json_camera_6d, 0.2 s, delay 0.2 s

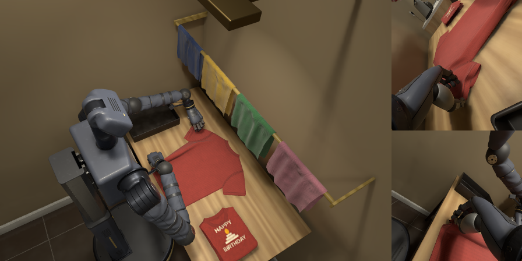R -237 187 1586, -15 43 89, -47 -82 32, 0, tips 13 52 120, 22 55 126, 1 57 126, -12 49 122, -28 51 109. L -8 -21 1781, 9 55 83, -49 -70 52, 38, tips 15 -20 125, 21 -74 125, 4 -73 126, -12 -74 122, -28 -76 109. Base. Camera 2248, 4 -59 -81
{"right": {"position": [-0.237, 0.187, 1.586], "rotation": [-0.872, 0.369, -0.321, -0.467, -0.824, 0.322], "gripper": 0.000, "thumb": [0.013, 0.052, 0.120], "index": [0.022, 0.055, 0.126], "middle": [0.001, 0.057, 0.126], "ring": [-0.012, 0.049, 0.122], "little": [-0.028, 0.051, 0.109]}, "left": {"position": [-0.008, -0.021, 1.781], "rotation": [-0.868, 0.451, -0.207, -0.488, -0.701, 0.520], "gripper": 0.038, "thumb": [0.015, -0.020, 0.125], "index": [0.021, -0.074, 0.125], "middle": [0.004, -0.073, 0.126], "ring": [-0.012, -0.074, 0.122], "little": [-0.028, -0.076, 0.109]}, "base": [0.000, 0.000, 0.000]}

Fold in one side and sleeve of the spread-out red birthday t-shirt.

{"right": {"position": [-0.237, 0.187, 1.585], "rotation": [-0.873, 0.369, -0.321, -0.466, -0.824, 0.322], "gripper": 0.000, "thumb": [0.021, 0.078, 0.102], "index": [0.019, 0.032, 0.114], "middle": [0.004, 0.042, 0.119], "ring": [-0.012, 0.049, 0.121], "little": [-0.028, 0.051, 0.109]}, "left": {"position": [-0.007, -0.017, 1.786], "rotation": [-0.869, 0.449, -0.208, -0.488, -0.702, 0.519], "gripper": 0.039, "thumb": [0.015, -0.020, 0.125], "index": [0.021, -0.074, 0.125], "middle": [0.004, -0.073, 0.126], "ring": [-0.012, -0.075, 0.122], "little": [-0.027, -0.076, 0.109]}, "base": [0.000, 0.000, 0.000]}
